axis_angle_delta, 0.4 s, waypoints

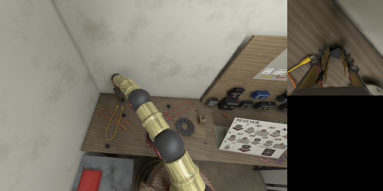R 542 625 36, -1 0 -100, 90 -44 -1, 27. Base. Camera 46 226 972, 53 19 -82, 35 -94 0

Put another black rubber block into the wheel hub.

position: -0.1 -0.3 1.0; rotation: 0.04 -0.57 0.82 0.3; gripper: 0.0
base: 0.0 0.0 0.0
